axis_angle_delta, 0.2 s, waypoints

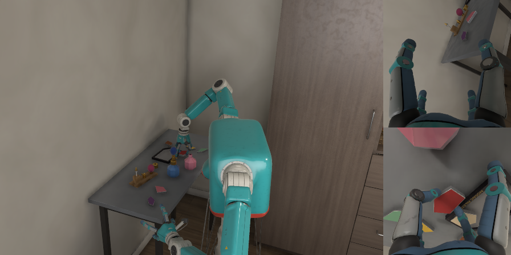R 277 -527 43, 0 0 -100, 86 -52 0, 37, tips 0 -24 124, 84 0 117, 0 27 123, -85 0 117. L 345 167 74, 53 -84 -7, -82 -50 -28, 126, tips 0 73 123, 73 0 123, 0 -73 123, -73 0 123. Base. Camera 172 1425 1098, 3 -91 -41, -100 -4 2

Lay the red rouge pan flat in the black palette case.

right position: 1.5 0.1 0.5; rotation: 0.00 0.00 1.00 16.0; gripper: 2.3; thumb: 0.0 0.6 -0.2; index: 0.0 0.0 0.0; middle: 0.0 -0.9 -0.3; ring: 0.0 0.0 0.0
left position: 0.0 0.0 -0.1
